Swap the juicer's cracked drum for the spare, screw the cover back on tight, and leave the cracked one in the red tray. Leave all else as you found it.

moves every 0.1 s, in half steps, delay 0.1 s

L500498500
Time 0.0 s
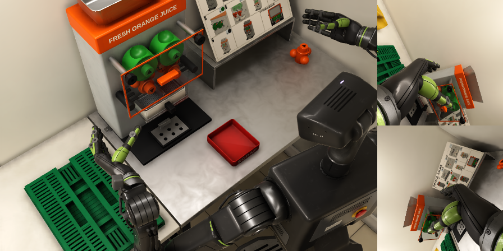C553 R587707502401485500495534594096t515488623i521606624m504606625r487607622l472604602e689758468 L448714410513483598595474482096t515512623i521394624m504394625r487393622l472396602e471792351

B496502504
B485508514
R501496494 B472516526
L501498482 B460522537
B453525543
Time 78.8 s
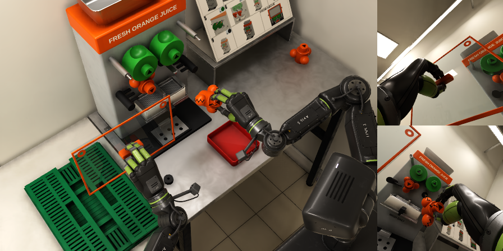C553 R517757466443547567467412534026t515526624i524566625m506568625r490543556l478542551e618746464 L455743415437500578500600500011t515467624i524442625m506441625r490457556l478458551e461763304

R542510496465498466500
R540514500465498466500e544478492
R537518503463496467500e538482491
R537522503464496469500e530490493
R535526504466496468500e522494496
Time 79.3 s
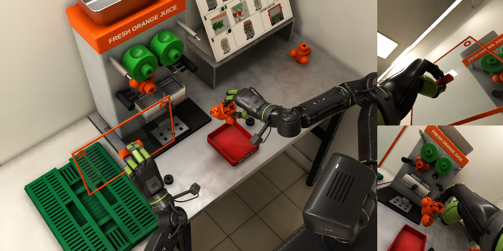C553 R528762464464584541440446559026t515526624i524566625m506568625r490543556l478542551e631740462 L455743415437500578500600499011t515467624i524442625m506441625r490457556l478458551e461763304

R533530508465496466500
R529532508466496468500
R524538509467498470500
R518548514470498473500
R509556518475498476500
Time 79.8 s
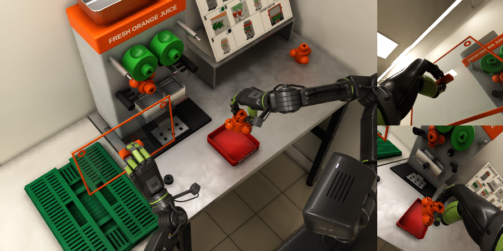C553 R536772465488598513429482568026t515526624i524566625m506568625r490543556l478542551e634740462 L455743415437500578500600499011t515467624i524442625m506441625r490457556l478458551e461763304

R497560522485498484500
R486558521492498493500e480518507
R485546516499500498500
R490532513
R495516506
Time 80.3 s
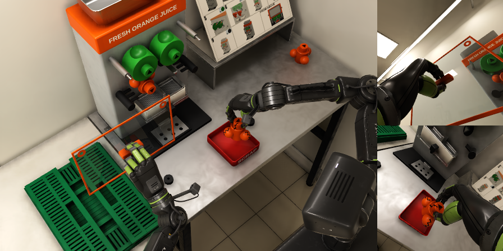C553 R535787470501600500427501568026t515526624i524567625m506568625r490543556l478542551e629746464 L455743415437500578500600499011t515467624i524442625m506441625r490457556l478458551e461763304

Rt500516495
hold
hold
hold
hold
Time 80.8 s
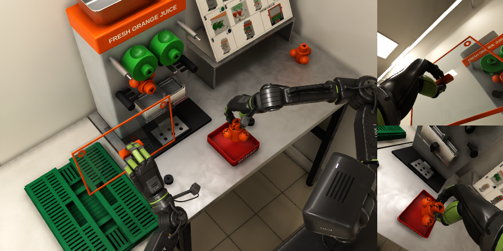C553 R534790471500600500427500568026t514526624i524566625m506568625r490543556l478542551e629747465 L455743415437500578500600500011t515467624i524442625m506441625r490457556l478458551e461763304

R502496499
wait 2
R491508502
R482522503
R487538502
R497544500
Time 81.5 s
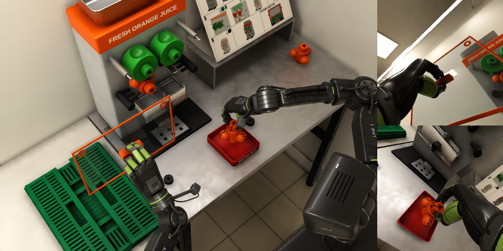C553 R531793472500600500427500568026t514526624i524566625m506568625r490543556l478542551e626748465 L455743415437500578500600499011t515467624i524442625m506441625r490457556l478458551e461763304

R503540500
R503530500
R504522499
R503516498
R502508499 Li498511495
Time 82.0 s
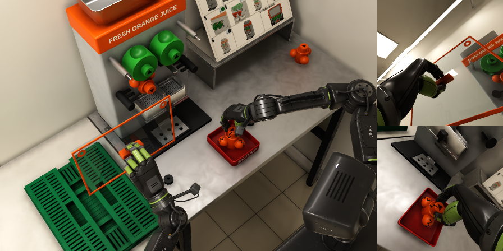C553 R531803472500600500427500568026t514526624i524566625m506568625r490543556l478542551e626753466 L455743415437500578500600499011t515467624i524442625m506441625r490457556l478458551e461763304

hold
Rt502520495i499492498m500490496
Rt503522494i499491498m500489496 Lt504477492i498511496m499509496
Rt502518496i499493498m500491497 Lt504475490i498512495m499510495
Rt500506499i500498500m500497500
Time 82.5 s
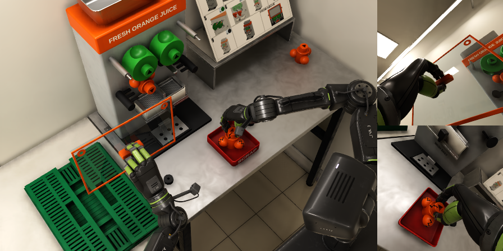C553 R531803472500600500427500568026t514526624i524565625m506567625r490543556l478542551e626753466 L455743415437500578500600500011t515467624i523442625m506442625r490457556l478458551e461763304

Rt500499500i500502500m500501500
Rt500497500i500504500m500504500 Lt504475491m500510496
R504498499t500495500i500506500m500505500 Lt504476491
R504484499t500487500i500513500m500514500r500498503l501498502
R503462500t500489500m500511500r500499503l500499502e501478494 Lt503477492i498511496m500509496
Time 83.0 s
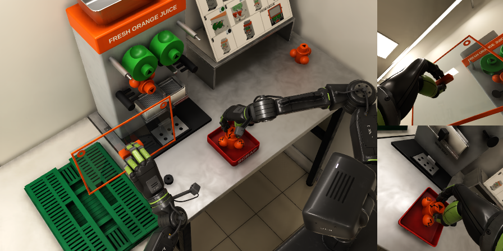C553 R531804472500600500427500568033t514522624i524569625m506571625r490543556l478542551e626753466 L455743415437500578500600499011t515468624i524442625m506442625r490457556l478458551e461763304

R507436502t501493500i500508500r500498506l501498505e504468492 Lt503478492m500508496
R514422512500504500500l500500504e511468492 Lt503479493i498510496
R538440541500510500500l500499503e531484494 Lt503480493i498509496m499507496
R564468572500516500500r500500502l500500502e550502497 Lt503481494i498509497
R577488590498518501500r500500502l500500502e558512497 Lt502482494i498508497m499506497
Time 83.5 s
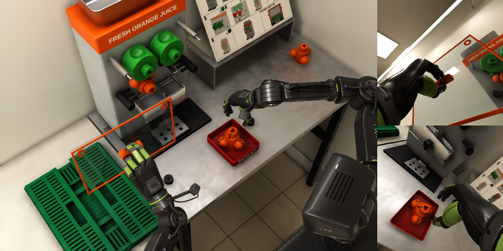C553 R536789478500600500430500572054t515512624i524581625m506582625r490541562l478540557e629747465 L455743414437500578500600500011t515468624i524443625m507442625r490457556l478458551e461763304

R579498593500520500500r500500502e555516497 Lt503479493i498509497m499507497
R579502593500520500500r500500502e549518496
R578502591500520500500l501500501e545514494 Lt503478492i498510496m500508496
R577502590500520500500r500500502
R577500590502520499500
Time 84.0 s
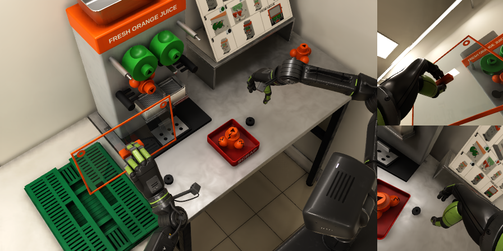C553 R558789504500600499445501583054t515512624i524581625m506582625r490541565l479540559e644751463 L455743415437500578500600499011t515468624i523442625m506442625r490457556l478458551e461763304

R578502591502520499500l500499501
R578502591500520500500
R578500591500520500500e510506497
R577500590502522499500e502502499
R577500590503522500500e492500503
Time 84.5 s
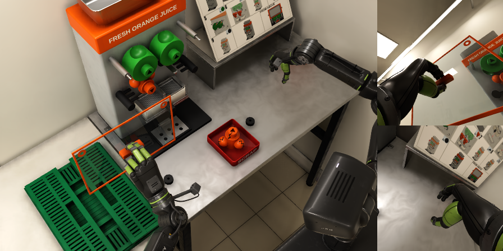C553 R579790530500600499462501592054t515512624i524581625m506582625r490541566l479539560e650754462 L455743415437500578500600499011t515468624i523442625m507442625r490457556l478458551e461763304

R576500588501520502500
R573500585500518500500
R567500580502518499500
R549498559502514499500
R531498534502508499500
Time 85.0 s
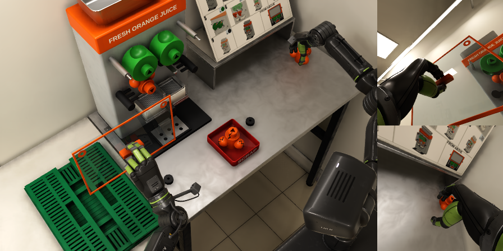C553 R599790553500600499479501598054t515512624i524581625m506582625r490541566l479539560e644755464 L455743415437500578500600499011t515468624i523442625m507442625r490457556l478458551e461763304

R514498515
hold
hold
R500496497
B501499500
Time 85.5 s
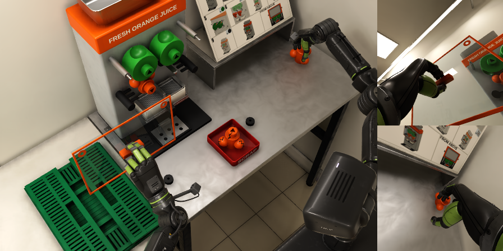C553 R602791556500600499481501598054t515512624i524581625m506582625r490541566l479539560e640755465 L455743415437500578500600499011t515468624i523442625m507442625r490457556l478458551e461763304

B504491500
B511478500
B518465500
B522458500
B521459500
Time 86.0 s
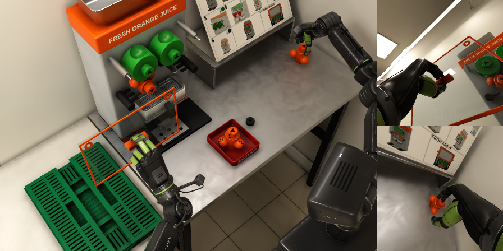C553 R606790567501600500481500598054t515512624i524581625m506582625r490541566l479539560e643755474 L460743425437500578500600500011t515468624i523442625m507442625r490457556l478458551e465763313

B517467500
B510482500
hold
hold
hold
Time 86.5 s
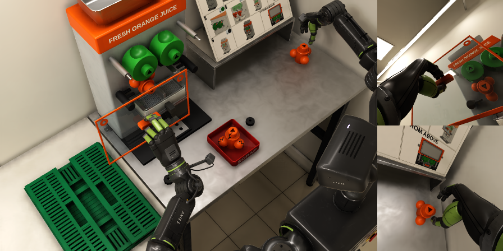C553 R612790580500600499481501598054t515512624i524581625m506582625r490541566l479539560e651755489 L466743438437500578500600499011t515468624i523442625m507442625r490457556l478458551e471763327

hold
hold
hold
hold
hold
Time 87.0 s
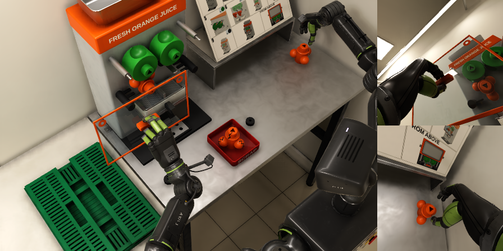C553 R612791580500600499481501598054t515512624i524581625m506582625r490541566l479539560e650755488 L466743439437500578500600499011t515468624i523442625m507442625r490457556l478458551e471763327

hold
hold
R499510498
R497524500
R497534500
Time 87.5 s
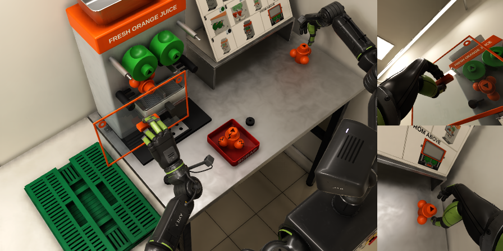C553 R611792579500600499481501598054t515512624i524581625m506582625r490541566l479539560e650756488 L465743438437500578500600499011t515468624i523442625m507442625r490457556l478458551e471763327

R497538500501500502500
R499536498
R502530499
R500522497
R500518497
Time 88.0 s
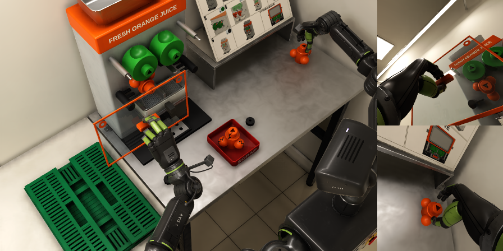C553 R611802580500600500481500598054t515512624i524581625m506582625r490541566l479539560e652760489 L465743438437500578500600499011t515468624i523442625m507442625r490457556l478458551e471763327

R500510497
hold
hold
hold
R502498499t500512500i500488500m500488500
R503500500
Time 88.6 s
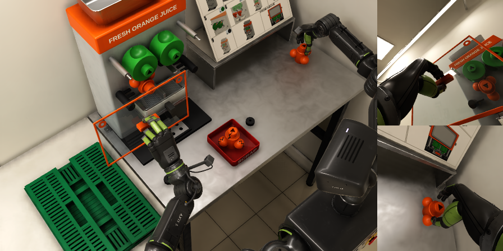C553 R611804580500600500481500598054t515512624i524580625m506581625r490541566l479539560e652761489 L465743438437500578500600499011t515468624i523442625m507442625r490457556l478458551e471763327

Rt500512500i500488500m500488500
Rt500510500i500495500m500493500
Rt500501500i500495500m500495500
Rt500502499i499498499m500498499
Rt501512496i499493498m500494497r500500497l500500498
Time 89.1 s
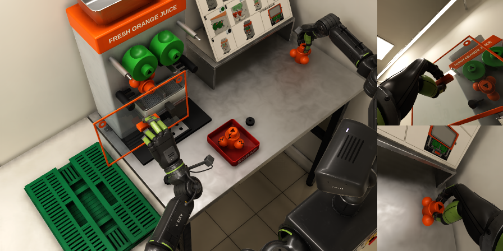C553 R611805580500600500481500598029t515523625i524567626m506568626r490541566l479539560e652762489 L465743438437500578500600499011t515468624i523442625m507442625r490457556l478458551e471763327

R502494496t502523493i498491497m499491496l501500497
R502480496t502525492i499489497m499489496r500500497
R500462497i498488497m499488496r500500497l501501497
R496444491503500500500t502523493r500500497
R488430481507500502500r500500497l500500498
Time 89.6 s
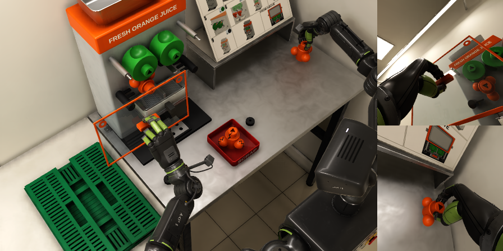C553 R611800580500600500481500598026t515526624i524566625m506567625r490541562l479540556e652760489 L465743438437500578500600499011t515468624i523442625m507442625r490457556l478458551e471763327

R476436458512498506500r500500497l500500498e545476484
R463448437518494507500
R454456422522494509500r500501497l500501498
R447458415524494512500 Lt502479492i499509496m499508496
R443460413525492514500
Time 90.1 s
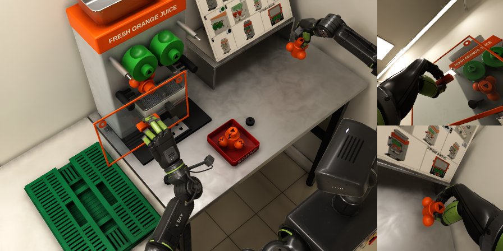C553 R602786566493599515479484596026t515526624i523566625m506567625r490541558l479540553e664756484 L466743438437500578500600499011t515468624i523442625m507442625r490457556l478458551e471763327

R443462413524492512500r499501498l500501498
R444462412524492512500 Lt503476492m499509496
R444460412524492512500 Lt503475490i498510496m499510495
R444462412524494512500e505492496
R444462412526494511500 Lt503476491
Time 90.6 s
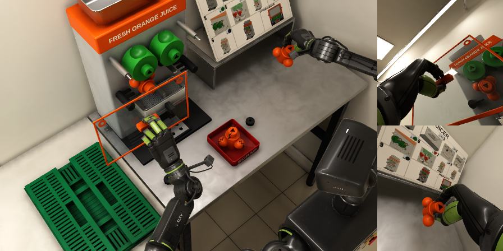C553 R585776544481591537475459588026t515526624i523566625m506567625r490542556l478541551e673758480 L465743438437500578500600499011t515467624i524442625m506442625r490457556l478458551e471763327

R444462412526492511500 Lt503477491
R444464415524492512500
R446464418524492512500
R449466421524494512500e464482515 Lt503478492i498509497m499509496
R459472435519494508500
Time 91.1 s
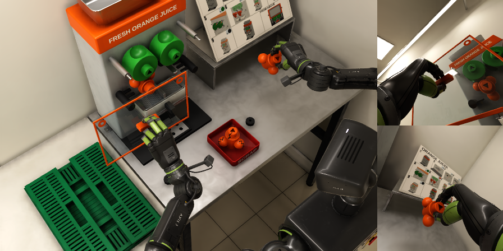C553 R571766523469578554476438575026t515526624i523566625m506567625r490542556l478541551e668756482 L465743438437500578500600499011t515467624i524442625m506442625r490457556l478458551e471763327

R474480455512496506500
R488488477508498504500 Lt503479492
R498494491 Lt502479493m500508497
R503498498500500500500 Lt502480493
hold
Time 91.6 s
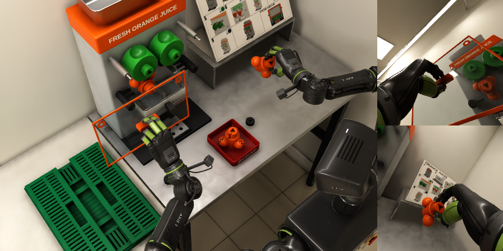C553 R564762513464570562477429567026t515526624i523566625m506567625r490542556l478541551e662753484 L465743438437500578500600499011t515467624i524442625m506442625r490457556l478458551e471763327

Lt502481493i499508497
R502496499t501523493r500501500 Lt502481494 B497506500
Lt502482494 B490519500
Lm500507496 B483533500
B479541500
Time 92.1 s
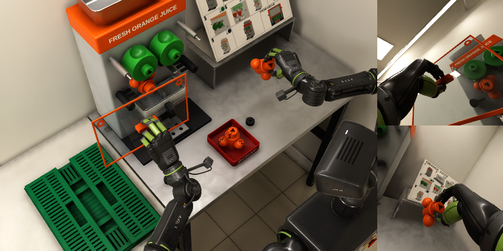C553 R563763510464571561477430568026t514526624i523566625m506567625r490543556l478541551e661753481 L464743435437501578499600499011t515468624i524442625m506442625r490457556l478458551e469763324

B478543500
Lt503480493m499508496 B480538500
Lt503478492i498508497m499509496 B486526500
B495510500
Lt503477492i498509497
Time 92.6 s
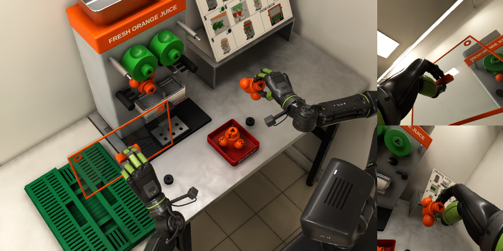C553 R552761487464570562477429567026t514526624i523566625m506567625r490543556l478541551e651753460 L453743411437500578500600500011t515468624i524442625m506442625r490457556l478458551e460763303

hold
hold
Lt503479492
Lt503480493
Lt503481493m500508496
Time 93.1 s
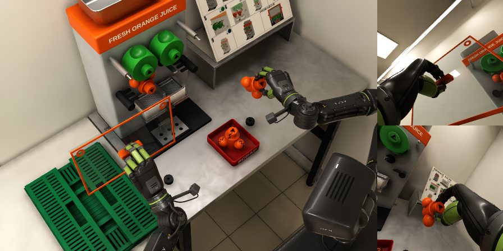C553 R553762490464570561477430567026t514526624i523566625m506567625r490543556l478541551e651753460 L454743414437500578500600499011t515467624i524442625m506441625r490457556l478458551e460763303

Lt503481494i498508497
Lt502482494
Lm499507497
R500496497
R489494488507498502500
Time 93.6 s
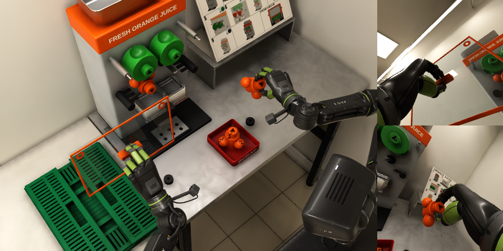C553 R553762489464570561477430567026t514526624i523566625m506567625r490543556l478541551e651753460 L454743414437500578500600499011t515468624i524442625m506442625r490457556l478458551e460763303

R471492482515496506500
R446492471525494514500 Lt503480493
R426490461535492516500e421504521
R414490455539490519500e407504519
R410488453542488519500e401510514
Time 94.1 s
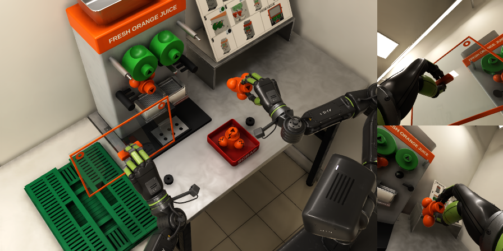C553 R539760483454552572481415549026t514526624i523566625m506567625r490543556l478541551e640754464 L454743414437500578500600499011t515468624i523442625m505442625r490457556l478458551e460763303

R410486453543488521500e399516508
R413486453543490521500e398516501
R412488456540490520500e401516494
R415488463539488519500e408514487
R425490486531490514500
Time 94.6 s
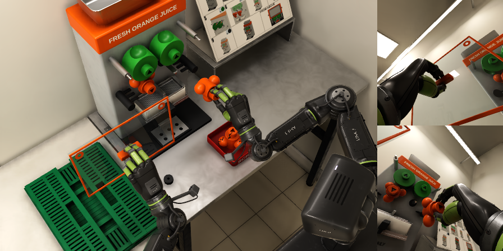C553 R512756472441513579494401513026t514526624i523566625m506567625r490543556l478541551e612757465 L454743414437500578500600499011t515468624i523442625m505442625r490457556l478458551e460763303

R438492511520494510500
R459494525
R478496527
R492494516
hold
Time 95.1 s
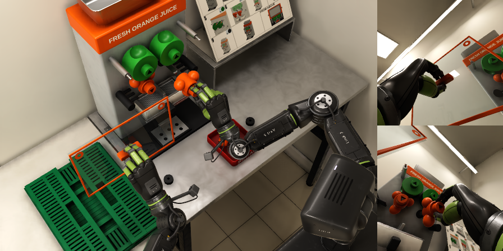C553 R499755475437500578500400500026t514526624i523566625m506567625r490543556l478541551e600760463 L454743414437500578500600499011t515468624i523442625m505442625r490457556l478458551e460763303

hold
hold
hold
R504498502
R506498501
Lt502481493i499509496m500508496
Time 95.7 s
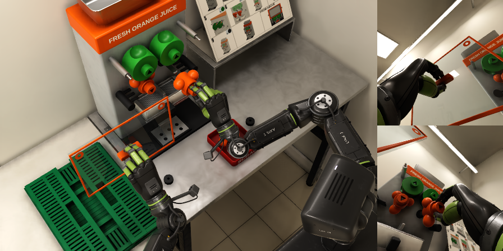C553 R499755475437500578500400500026t514526624i523566625m506567625r490543556l478541551e600761463 L454743413437500578500600500011t515468624i523442625m505442625r490457556l478458551e460763303

hold
hold
R498496507501500504500e486498495 Lt502478492i498509497m500509496
R490496513503500508500 Lt503476491
R486496515502500506500 Lt503475491i498510496m500510495
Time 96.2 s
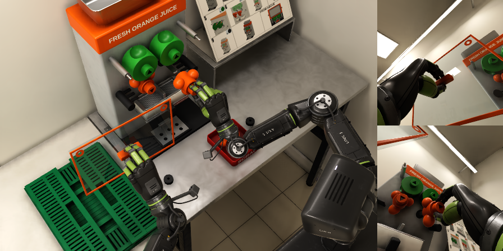C553 R498754477438499578502400500026t514526624i523566625m506567625r490543556l478541551e599760463 L454743413437500578500600500011t514468624i524442625m506442625r490457556l478458551e460763303

R488498514501500504500 Lt503476491m499510495
R492496513 Lt503478492i498510496
R494496512t503523493i499488496m500487495
R492496513 Lt503479493i498508497m500509496
R491496514
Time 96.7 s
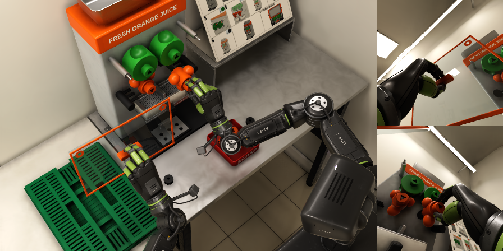C553 R494754481438497578504400499026t514526624i523565625m506567625r490543556l478541551e596762462 L454743414437500578500600499011t515468624i524443625m506442625r490457556l478458551e460763303

R494496509
Lt503480493m499508496
hold
Lt503481494i498508497
R504496502
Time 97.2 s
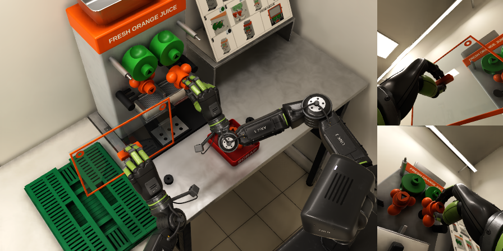C553 R493754482438497578504400499026t514525624i524565625m506567625r490543556l478541551e595762461 L454743414437500578500600499011t515468624i524442625m506442625r490457556l478458551e460763303

R499498508 Lt503479493
R490498517
R482498523e481496492
R479498526e478500491
R480498527e481504492
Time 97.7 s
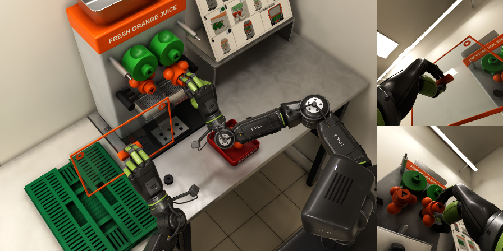C553 R489755487438497578504400499026t514525624i524565625m506567625r490543556l478541551e593762461 L454743414437500578500600499011t515468624i523442625m506442625r490457556l478458551e460763303

R482498529
R485498524
R489498518
R491498514
R494498512
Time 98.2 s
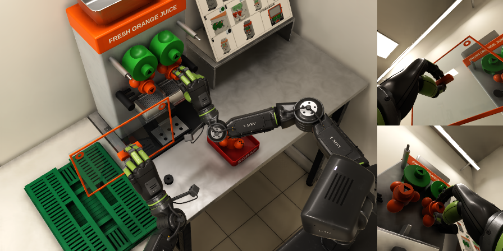C553 R484754493438496578504400499026t514526624i524565625m506567625r490543556l478541551e589764459 L454743413437500578500600500011t515468624i523442625m506442625r490457556l478458551e460763303

R498498507
hold
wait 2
R501500502t502512498i499494499m500494498
R501500502498500501500t500499500i500499500m500499500
Rt500498500i500502500m500502500
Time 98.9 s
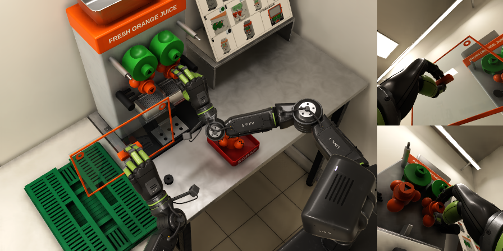C553 R483754494438497578505400499027t514525624i524566625m506567625r490543556l478541551e587764458 L454743413437500578500600500011t515468624i523442625m506442625r490457556l478458551e460763303

R503500500500500500500t500496500i500504500m500504500
R513500490502500499500t500490500i500511500m500511500r500499502l500499501
R526498475t500488500i500516499m500514499r500498504l501497503
R542496456t501491500i500512499r500499503l501498505e530486513
R555496444i500505500m500504500r500499506e536486515 L507494500
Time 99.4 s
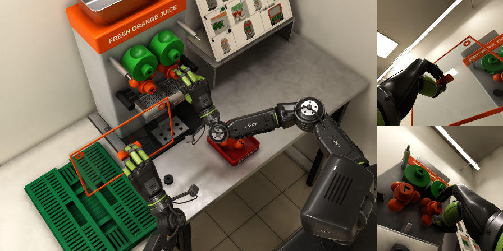C553 R485755492437497578504400499046t514516624i524577625m506578625r490542558l478540552e590764459 L454743414437500578500600499011t515468624i523442625m506442625r490457556l478458551e460763303

R564500442496500498500e546492518 L512496513
R572504449494500495500r500499505l500501503e550490517 L522496533501500502500
R582510469486500488500r500500502l500500503e566484518 L537496560
R590518490478500481500r500500502l500500502e587484520 L550496580503500500500
R592522513472500476500l500500502e602482516 L558494591504498502500
